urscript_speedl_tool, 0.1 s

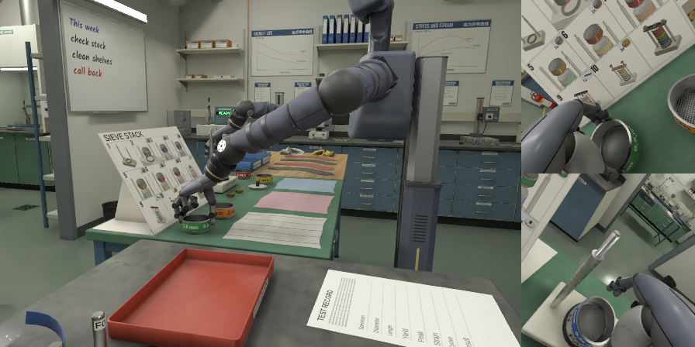R -165 192 1454, 0 100 0, -97 0 26, 96, tips 15 -9 124, 24 103 125, 7 103 126, -10 41 66, -21 40 59. L -170 297 937, 0 100 0, 97 0 -25, 70, tips 15 -5 125, 24 -90 126, 6 -91 125, -10 -42 56, -22 -42 51. Base. Camera 1150, 0 18 98, 100 -1 0

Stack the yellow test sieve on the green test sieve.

speedl(in_tool([0.007, -0.161, -0.027, 0.00, 0.00, 0.00]), a=5) # right
rq_move(1) # right
set_thumb([0.000, 0.000, 0.000]) # right
set_index([0.000, 0.000, 0.000]) # right
set_middle([0.000, 0.000, 0.000]) # right
set_ring([0.000, 0.000, 0.000]) # right
set_little([0.000, 0.000, 0.000]) # right
speedl(in_tool([0.000, 0.001, -0.021, 0.00, 0.00, 0.00]), a=5) # left
rq_move(108) # left
set_thumb([0.000, 0.000, 0.000]) # left
set_index([0.000, 0.000, 0.000]) # left
set_middle([0.000, 0.000, 0.000]) # left
set_ring([0.000, 0.000, 0.000]) # left
set_little([0.000, 0.000, 0.000]) # left
set_base([0.000, 0.000, 0.00])
